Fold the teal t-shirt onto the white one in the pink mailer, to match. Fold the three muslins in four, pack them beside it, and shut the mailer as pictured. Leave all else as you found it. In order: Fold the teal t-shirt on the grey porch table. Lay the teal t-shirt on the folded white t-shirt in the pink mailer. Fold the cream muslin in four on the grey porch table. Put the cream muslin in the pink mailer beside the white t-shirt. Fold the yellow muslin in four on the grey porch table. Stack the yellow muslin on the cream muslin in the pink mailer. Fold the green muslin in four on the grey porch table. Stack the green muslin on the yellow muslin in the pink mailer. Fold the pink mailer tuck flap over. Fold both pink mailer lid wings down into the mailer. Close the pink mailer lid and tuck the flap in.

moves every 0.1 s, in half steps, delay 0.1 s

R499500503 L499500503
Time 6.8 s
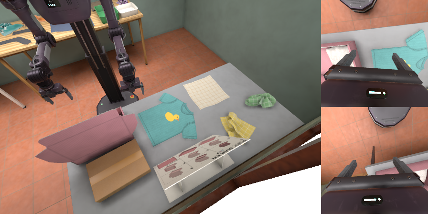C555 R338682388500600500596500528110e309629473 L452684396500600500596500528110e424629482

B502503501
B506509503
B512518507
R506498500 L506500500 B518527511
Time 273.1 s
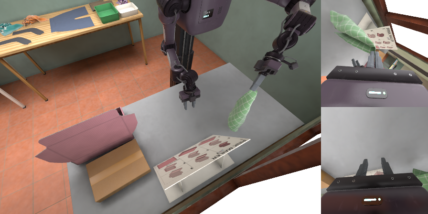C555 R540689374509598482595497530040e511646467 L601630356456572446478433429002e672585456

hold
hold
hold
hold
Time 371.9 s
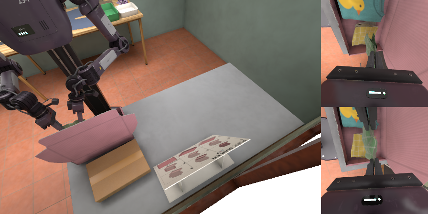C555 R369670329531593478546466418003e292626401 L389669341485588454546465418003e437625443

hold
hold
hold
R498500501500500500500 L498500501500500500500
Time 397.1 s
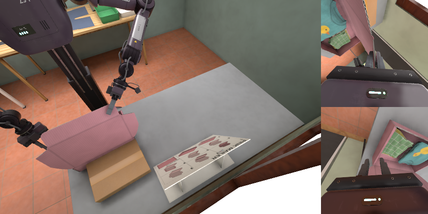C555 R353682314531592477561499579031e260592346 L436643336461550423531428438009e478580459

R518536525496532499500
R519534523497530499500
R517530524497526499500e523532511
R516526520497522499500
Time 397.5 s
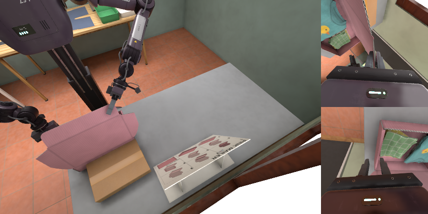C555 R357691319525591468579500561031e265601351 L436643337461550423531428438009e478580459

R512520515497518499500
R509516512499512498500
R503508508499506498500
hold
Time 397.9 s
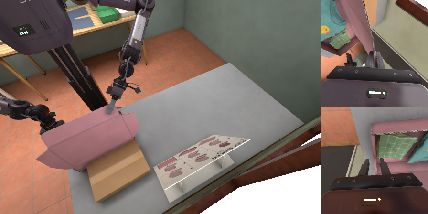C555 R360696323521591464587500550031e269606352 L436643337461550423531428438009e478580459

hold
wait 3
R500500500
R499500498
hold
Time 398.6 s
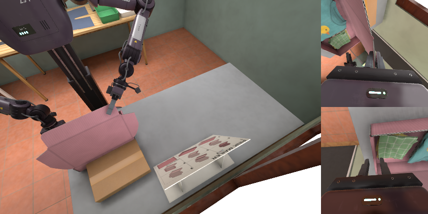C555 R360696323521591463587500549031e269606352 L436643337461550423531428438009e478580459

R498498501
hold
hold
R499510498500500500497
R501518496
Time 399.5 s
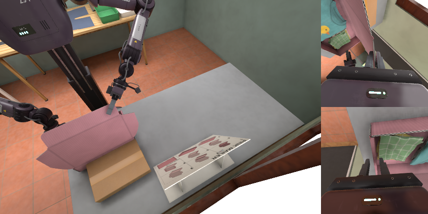C555 R361702321521591463587500549028e271608353 L436643337461550423531428438009e478580459

R502522493
R501516496
R499508498500500500497
hold
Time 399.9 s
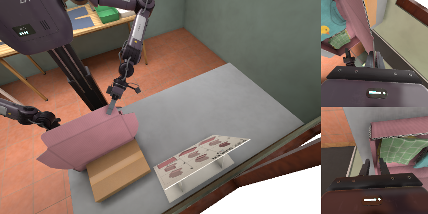C555 R361707319521591463587500549028e274610353 L436643337461550423531428438009e478580459

hold
hold
hold
hold
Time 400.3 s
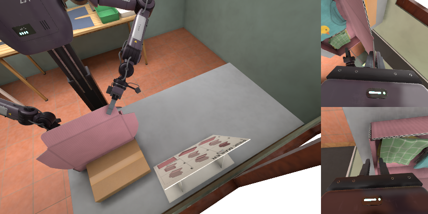C555 R361707319521591463587500549025e274610353 L436643337461550423531428438009e478580459

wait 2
R499500503500500500483
hold
R498500501
hold
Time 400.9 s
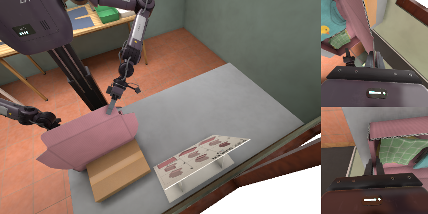C555 R362707319521591464587500549010e274610353 L436643336461550423531428438009e478580459

hold
R497500499498500501497
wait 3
R494500506 L501500502490500497500
R491498512500502500500 L501502502483500494500
R489500517 L501504502479498490495
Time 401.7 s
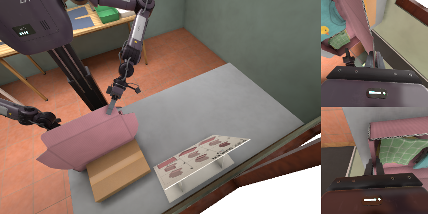C555 R361707319521591463587500549009e274610353 L436643336461548422530426440009e478580460

R488500519500502500500 L501506502477498489495
R488500519 L501506504477500489495
R488500519500500500500 L501508504479498489500
R488502519500500500500 L503500501479498489500
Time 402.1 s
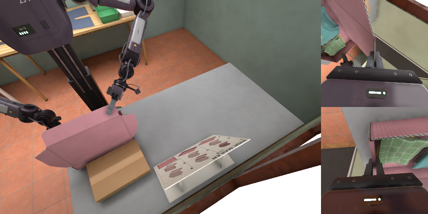C555 R360707322520591463588500547009e273610354 L436644337464539415525417451003e477582461

R488502519 L503500503479498489500
R486500520498502501500e493494498 L503500503479498489500
R486502520e492492496 L501502504479498489500
R487502517 L503502503477498489500
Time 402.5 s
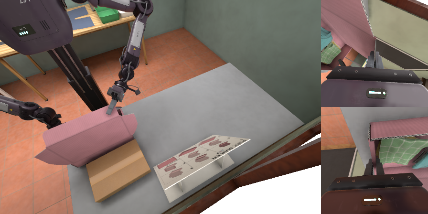C555 R358707326520591463589500546009e271609354 L435644337466529411519409463003e476585462

R488502515500500500500 L503502503477496489500
L503502503479496489500
L505502502479496489500
L505502502479496490500
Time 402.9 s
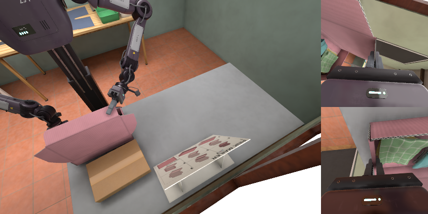C555 R357707328520591463589499545009e270608355 L435645338467519407512403477003e474589462

L505504502479498490500
L503504503477498489500
L503504503476498487500
L503504503479498489500
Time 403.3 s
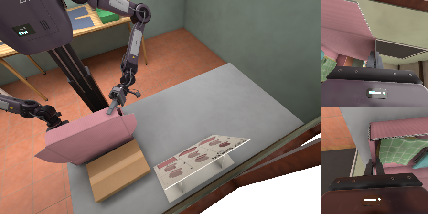C555 R357707328520591463589499546009e270608355 L435646338468507405505401491003e471593462

L503502503482498492500
hold
L505500502495498498500
hold
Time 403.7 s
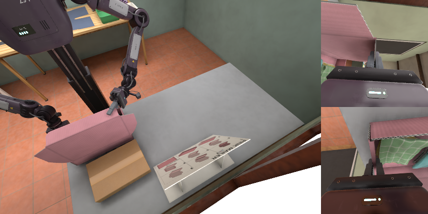C555 R357707328520591463589499546009e270608355 L435647338469499405499400502003e469597461

hold
L503500503492498496500
L503504503485498493500
L503506503479498490500
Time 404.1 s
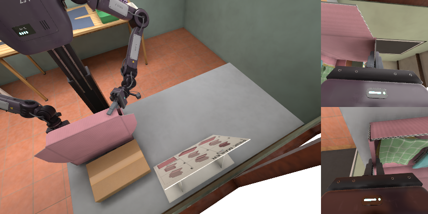C555 R357707328520591463589499546009e270608355 L435647338469497405498400504003e468598460

L503506501479498489500
L503506501481498490500
L501506504485498493500
hold
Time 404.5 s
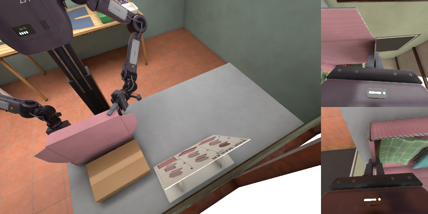C555 R357707328520591463589499546009e270608355 L435648337468486406491402518003e465603458

hold
hold
L503500503503498501506
L503500503508498505511
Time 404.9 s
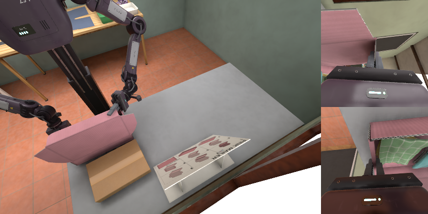C555 R357707328520591463589499546009e270608355 L435649337468483407489403521003e464604457

L503498503514498508500
L503498503516498509520
L500498506521500510500
L502496510522500509510
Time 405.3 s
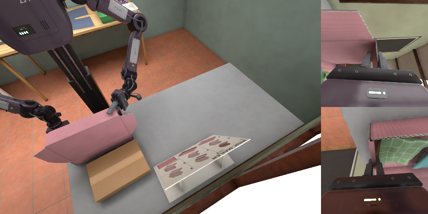C555 R357707329520591463589499546009e270608355 L435648337469490405494401512024e466601459

L504494516521500511500
L503494520521500511500
L506492528518500508500
L510490535515500507500
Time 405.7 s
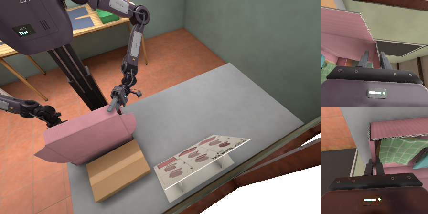C555 R356707328520591463589500546009e270608355 L436647340470504405503400495034e470594463

L514488544514500508500
L515488548511500507500
L511490543508500504500
L508492533505500502503
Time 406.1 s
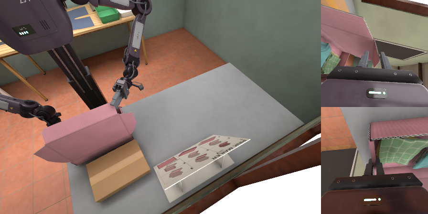C555 R356707329520591463589500546009e270608355 L439645349469513406508402484034e474583469

L503494520
hold
hold
hold
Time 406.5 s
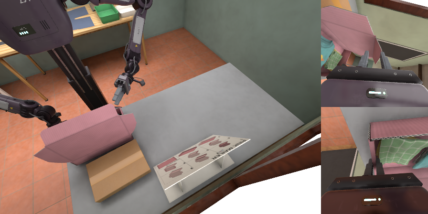C555 R356707329520591463589500546009e270608355 L441644354469515406509402482035e475579471

hold
hold
R499498503500500500503 L501498504506500504500
R499498503500500500509 L505496509511502507500
L508494510515502507500
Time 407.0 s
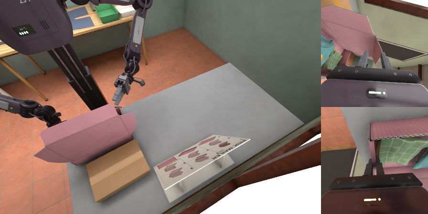C555 R356707329520591463589500546009e270608355 L441644354469516406511403480037e475578471

R498500501500498500510 L510494509518500508500
R498500501 L510494511521500510500
R498500501500500500504 L512496510521500510500
L512498510521500511500
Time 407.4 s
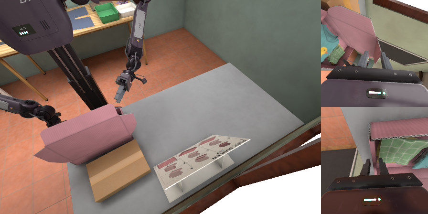C555 R356707329520591463589500546025e270608355 L443643356467526409517407467037e477570472

R499498503 L515498512523498511500
R499492503500498500500 L518498508525498510500
R496488501498496501500 L520500508528496511500
R494484502498494501500 L524498506530496512500
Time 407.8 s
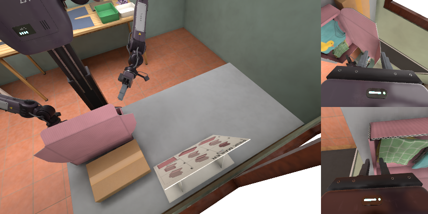C555 R356706329520591463589500547029e269608354 L447643358465539415525416452037e478564473

R495478504500492500500 L524498508533496514500
R495476504500490500500 L526498507534496511500
R494474502500490500500 L525500506534496511500
R494470502500488500500 L525500504531498510500
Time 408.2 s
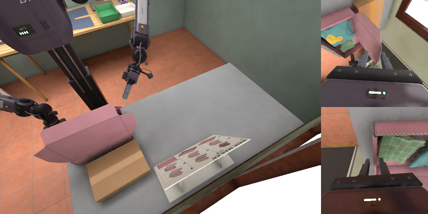C555 R355702329522591464586500552029e267605353 L453642359463555425535433434037e478559473

R494468502500488500500 L522500503529498511500
R494468502500486500500 L520498501527498509500
R494468500500486500503 L516498498524498506500
R490468497500486500500 L512500498519500506500
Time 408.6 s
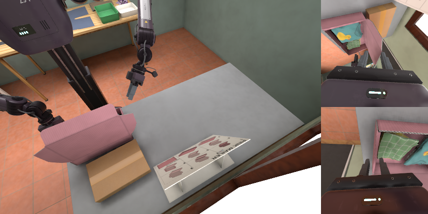C555 R354695329525591466580500560029e263600352 L458642359460567438541453422037e479562470

R489466493502484499500 L508502497515500505500
R488460485501480497500 L508500497512500504500
R484456480501476497500 L509502497510500503500
R481454477503472497500 L507504495510500503500
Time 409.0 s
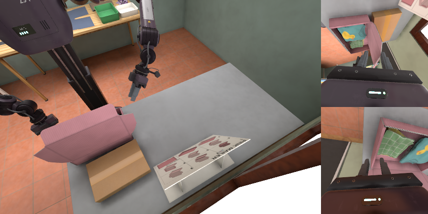C555 R352687327530591470572500570032e258593350 L461643358457573447543465417037e480568466

R480452473503470497500 L507504495510500503500
R479448467503468497500 L509502495508500504500
R478448463503466497503 L507504495508500504500
R481450464503464497500 L504506494508500504500
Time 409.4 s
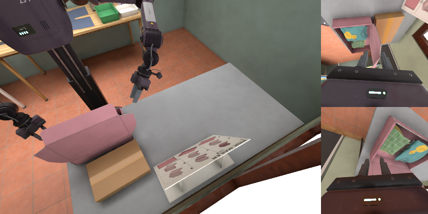C555 R348677321538590480554497584032e254580346 L463643357455575452544471415037e480572462

R483450464502464495500 L506506494507500502500
R486452462502466495500 L507506495507500502500
R489456464501466496504 L504506494508500504500
R495462468501466496500 L504506494508500504500
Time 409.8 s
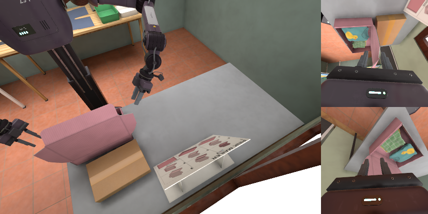C555 R345666312544589493529493595035e252571345 L465645355453577456545477413037e481575457

R500468470501468496500 L504504494505500502500
R507472474501470496500 L504506492507500502500
R514474474498470494500 L503506490507500502500
R519478472497466491500 L498506490508500504500
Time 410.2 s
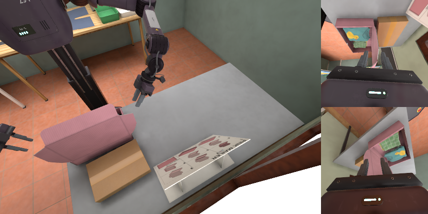C555 R345658305548588504504493600036e254572342 L466646353451578460545483412037e481578451

R523478468496464489500 L498508490510500503500
R524480466494466489500 L498508488510500503500
R524482466494466489500 L496508489508500504500
R523484468494468489500e545512465 L494506489507500502500
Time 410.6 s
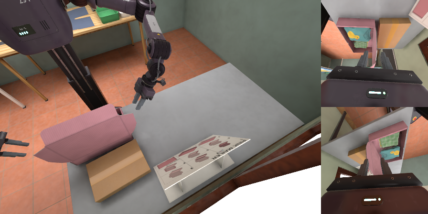C555 R350653298552584515478497597036e261578337 L466648350449579465545490411037e480581444

R520486473494472489500 L495506491506500500500
R516490479497478491500 L495506493504498501500e501494480
R510494488497484492500 L497504497e505492483
R504496494 L500500500501500502500
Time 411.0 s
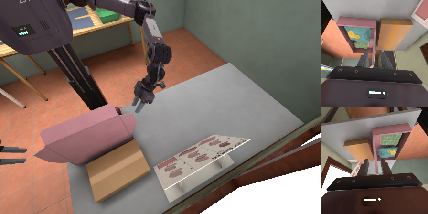C555 R354650291555580524457502590036e269580330 L465650348448580469546495411037e480581439

hold
R499498503
hold
L498500501
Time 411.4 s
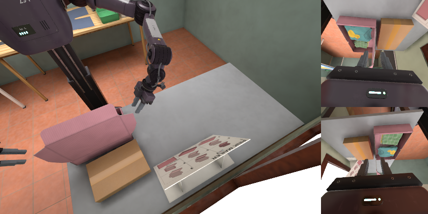C555 R355650290555580525454504589036e271580329 L465650348448579469546496411037e481580438

hold
R501504504500500500496 L496504499499500498494
R507512508 L490510497
R512518510500500500491 L487516494500500500489
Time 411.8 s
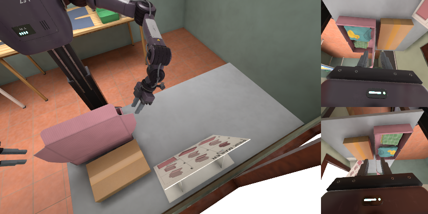C555 R356651291555580525454504589036e271580329 L464651347448580469546496411037e480581438

R514520510 L486520492
R514522510500500500491 L484522491500500500496
R514522510 L484522491
R512520510 L485520493
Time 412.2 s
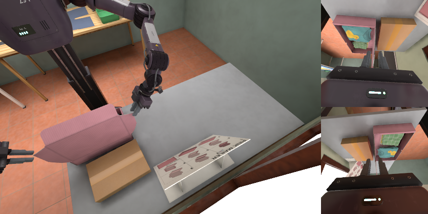C555 R359656293555580525454504589023e273583329 L461656345448580469546496411022e479583436

R512518510 L485518495
R512516509500500500496 L486518497500500500496
R511516507 L488516496
R511514507 L490514495
